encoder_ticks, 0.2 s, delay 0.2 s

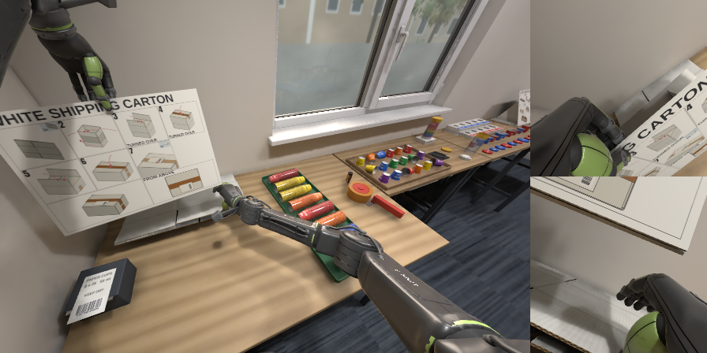R joints 56 7 -74 70 0 -29 75, 622 137 103, 37 47 -80, 80 27 54, 82, tips 15 -3 124, 21 95 126, 4 94 125, -12 95 122, -28 95 107. L joints 116 28 -68 38 67 -110 23, 577 331 492, -27 -9 -96, -91 -29 28, 0, tips 15 -38 123, 21 -50 125, 4 -50 125, -13 -48 122, -27 -48 109. Torso joints 416. Base. Head -5 38. Camera 110 -5 618, 79 -7 -61, -8 -100 0
2684,2130,1206,2850,2053,1721,2907,82,15,-3,124,21,95,126,4,94,125,-12,95,122,-28,95,107,3372,2363,1270,2475,2810,793,2305,0,15,-38,123,21,-50,125,4,-50,125,-13,-48,122,-27,-48,109,416,0,0,2048,1995,2478

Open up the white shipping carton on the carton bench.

2687,2119,1217,2830,2037,1737,2907,96,14,-12,123,21,106,125,4,107,125,-12,107,122,-28,104,103,3373,2361,1269,2472,2810,792,2303,0,17,-70,106,18,-24,109,5,-47,122,-12,-43,119,-28,-49,109,416,0,0,2048,1994,2478
